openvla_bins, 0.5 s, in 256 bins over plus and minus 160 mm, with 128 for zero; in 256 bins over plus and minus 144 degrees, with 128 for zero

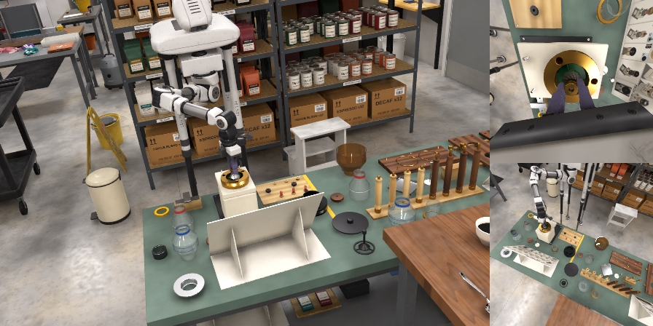R -46 27 1788, 12 86 49, 45 40 -80, 23. Base. Camera 1117, -12 -87 -48

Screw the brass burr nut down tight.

127 128 128 132 158 145 79 128 128 128
